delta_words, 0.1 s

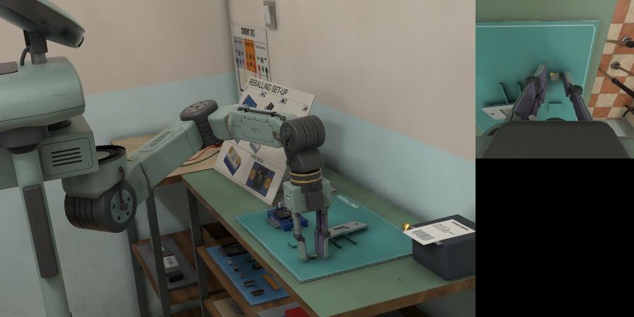R 89 612 1407, 0 100 0, -95 0 -30, 29. Camera 638, -3 27 96, 99 11 0

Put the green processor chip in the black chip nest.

R right 0 tipaway 0 close 15
